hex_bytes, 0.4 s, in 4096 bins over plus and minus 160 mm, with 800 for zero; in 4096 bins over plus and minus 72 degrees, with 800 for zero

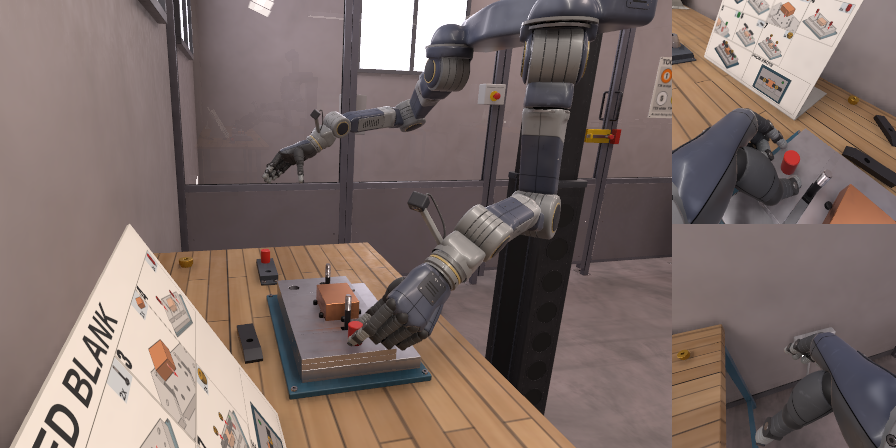R -150 225 1300, -22 79 -58, -93 0 36, 96, tips 15 -12 123, 21 106 124, 4 106 125, -13 107 122, -28 104 102. L 45 321 580, -69 69 20, 27 0 96, 24, tips 15 -20 124, 15 -74 125, 6 -43 73, -10 -41 64, -22 -40 58. Base. Camera 1212, 1 27 96, 100 -3 0

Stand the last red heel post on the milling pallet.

7FB8017FD800800800000800800800800800800800800800800800800800800800A1D61B7DA800800800BF58008008008008008008007F980E80080080D7F97FF813800800800
